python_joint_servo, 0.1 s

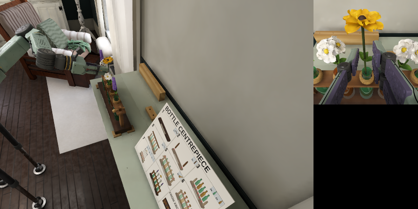R joints -55 103 72 134 -46 -84 97, 761 -80 265, 91 1 -41, 1 -100 0, 22. Torso joints 605. Base. Camera 663 -871 781, 34 63 -70, 91 -41 6
arm.servo_j([-0.968, 1.791, 1.262, 2.345, -0.806, -1.466, 1.685])
arm.gripper.move(0.022)
torso.move(0.605)
base.move(0.000, 0.000, 0.000)

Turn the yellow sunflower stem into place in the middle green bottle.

arm.servo_j([-0.952, 1.785, 1.283, 2.292, -0.789, -1.434, 1.709])
